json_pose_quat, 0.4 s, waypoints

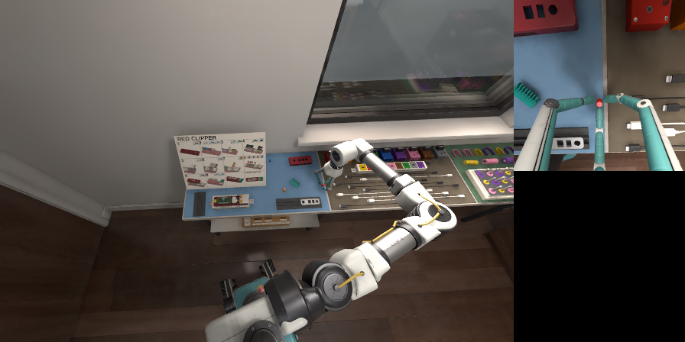R 412 -543 16, 0 1 -100, -78 -62 0, 18, tips 0 -15 200, 14 8 200, -13 8 200. Base. Head -22 60. Camera 99 -37 1010, 46 -18 -87, -38 -92 -1
{"arm": {"position": [0.412, -0.543, 0.016], "rotation": [0.003, -0.900, 0.435, 0.001], "gripper": 0.018, "thumb": [0.000, -0.015, 0.200], "index": [0.014, 0.008, 0.200], "middle": [-0.013, 0.008, 0.200]}, "base": [0.000, 0.000, 0.000], "head": [-0.392, 1.049]}

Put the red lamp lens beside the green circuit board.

{"arm": {"gripper": 0.008, "thumb": [0.000, -0.010, 0.200], "index": [0.009, 0.005, 0.200], "middle": [-0.009, 0.005, 0.200]}}
